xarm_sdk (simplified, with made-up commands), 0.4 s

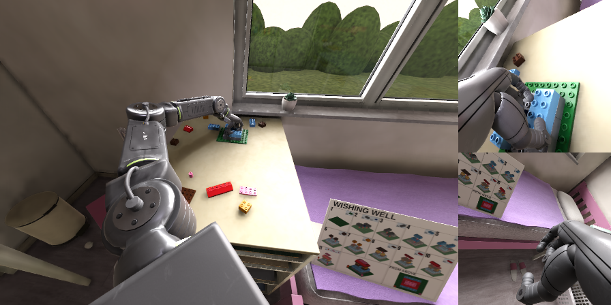R 419 -470 887, 0 0 -100, 99 14 0, 22, tips 14 15 90, 13 63 92, 5 37 62, -8 34 55, -18 33 50. L 504 591 858, 3 -1 -100, -100 -2 -3, 17, tips 14 -19 90, 14 -59 91, 5 -38 54, -8 -36 48, -18 -35 43. Base. Head 55 41. Camera 98 67 1300, 43 62 -66, 82 -57 0
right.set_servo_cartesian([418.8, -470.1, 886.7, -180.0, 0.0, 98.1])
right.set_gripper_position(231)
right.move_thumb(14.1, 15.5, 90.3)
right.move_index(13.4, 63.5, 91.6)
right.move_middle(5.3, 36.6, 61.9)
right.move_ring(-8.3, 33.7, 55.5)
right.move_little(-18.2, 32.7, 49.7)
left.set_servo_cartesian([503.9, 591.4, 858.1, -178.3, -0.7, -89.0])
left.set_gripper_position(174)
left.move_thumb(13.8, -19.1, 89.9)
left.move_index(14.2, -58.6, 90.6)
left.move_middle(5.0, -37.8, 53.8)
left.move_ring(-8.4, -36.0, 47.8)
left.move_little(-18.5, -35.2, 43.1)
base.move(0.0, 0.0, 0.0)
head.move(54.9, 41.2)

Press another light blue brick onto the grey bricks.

right.set_servo_cartesian([419.1, -469.6, 886.9, -179.9, 0.1, 98.1])
right.set_gripper_position(234)
right.move_thumb(14.0, 15.4, 90.3)
right.move_index(13.1, 63.5, 91.5)
right.move_middle(5.4, 36.7, 61.4)
right.move_ring(-8.4, 33.7, 55.0)
right.move_little(-18.0, 32.7, 49.4)
left.set_servo_cartesian([503.9, 591.1, 848.5, -178.6, -1.0, -89.0])
left.set_gripper_position(16)
left.move_thumb(13.9, -26.0, 87.9)
left.move_index(16.0, -48.0, 87.2)
left.move_middle(5.0, -37.3, 54.4)
left.move_ring(-8.5, -35.9, 48.3)
left.move_little(-18.2, -35.3, 43.0)
